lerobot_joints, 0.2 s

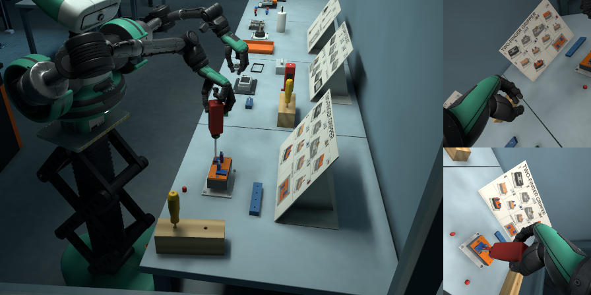R joints 127 7 -106 95 -97 74 -124, 469 78 273, 10 -34 -94, 90 44 -7, 38, tips 10 18 125, 22 69 125, 7 72 126, -10 43 56, -21 37 54. L joints 89 102 -65 127 86 -71 28, 400 377 277, 1 0 -100, -100 1 -1, 11, tips 15 -35 125, 24 -63 126, 7 -58 125, -9 -41 61, -21 -39 55. Torso joints 296. Base. Camera 975 -943 883, -36 75 -55, 90 43 0
{"right_j1.pos": 127.4, "right_j2.pos": 7.4, "right_j3.pos": -105.7, "right_j4.pos": 95.5, "right_j5.pos": -96.5, "right_j6.pos": 74.5, "right_j7.pos": -124.0, "right_grip.pos": 39, "right_thumb_x.pos": 9.6, "right_thumb_y.pos": 17.9, "right_thumb_z.pos": 124.6, "right_index_x.pos": 22.4, "right_index_y.pos": 69.2, "right_index_z.pos": 124.6, "right_middle_x.pos": 7.4, "right_middle_y.pos": 72.3, "right_middle_z.pos": 126.0, "right_ring_x.pos": -10.4, "right_ring_y.pos": 42.9, "right_ring_z.pos": 56.2, "right_little_x.pos": -21.1, "right_little_y.pos": 37.5, "right_little_z.pos": 54.2, "left_j1.pos": 88.6, "left_j2.pos": 101.8, "left_j3.pos": -65.2, "left_j4.pos": 127.2, "left_j5.pos": 86.0, "left_j6.pos": -70.8, "left_j7.pos": 27.6, "left_grip.pos": 11, "left_thumb_x.pos": 14.6, "left_thumb_y.pos": -34.7, "left_thumb_z.pos": 124.5, "left_index_x.pos": 23.7, "left_index_y.pos": -62.9, "left_index_z.pos": 126.3, "left_middle_x.pos": 6.8, "left_middle_y.pos": -57.8, "left_middle_z.pos": 125.3, "left_ring_x.pos": -9.5, "left_ring_y.pos": -41.1, "left_ring_z.pos": 60.9, "left_little_x.pos": -20.5, "left_little_y.pos": -38.5, "left_little_z.pos": 54.9, "t1.pos": 296.3, "forward.pos": 0.0, "left.pos": 0.0, "turn_left.pos": 0.0}

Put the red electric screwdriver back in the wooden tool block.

{"right_j1.pos": 126.9, "right_j2.pos": 9.2, "right_j3.pos": -104.8, "right_j4.pos": 96.9, "right_j5.pos": -96.6, "right_j6.pos": 72.3, "right_j7.pos": -129.0, "right_grip.pos": 23, "right_thumb_x.pos": 13.2, "right_thumb_y.pos": 34.5, "right_thumb_z.pos": 122.1, "right_index_x.pos": 21.9, "right_index_y.pos": 63.0, "right_index_z.pos": 123.3, "right_middle_x.pos": 5.6, "right_middle_y.pos": 61.3, "right_middle_z.pos": 122.6, "right_ring_x.pos": -10.6, "right_ring_y.pos": 43.1, "right_ring_z.pos": 55.7, "right_little_x.pos": -20.5, "right_little_y.pos": 37.5, "right_little_z.pos": 54.5, "left_j1.pos": 88.6, "left_j2.pos": 102.0, "left_j3.pos": -65.3, "left_j4.pos": 127.3, "left_j5.pos": 86.1, "left_j6.pos": -70.7, "left_j7.pos": 27.6, "left_grip.pos": 11, "left_thumb_x.pos": 14.5, "left_thumb_y.pos": -34.6, "left_thumb_z.pos": 124.6, "left_index_x.pos": 23.7, "left_index_y.pos": -62.8, "left_index_z.pos": 126.3, "left_middle_x.pos": 6.8, "left_middle_y.pos": -57.3, "left_middle_z.pos": 125.3, "left_ring_x.pos": -9.6, "left_ring_y.pos": -41.1, "left_ring_z.pos": 60.9, "left_little_x.pos": -20.8, "left_little_y.pos": -39.3, "left_little_z.pos": 54.7, "t1.pos": 296.5, "forward.pos": 0.0, "left.pos": 0.1, "turn_left.pos": 0.0}
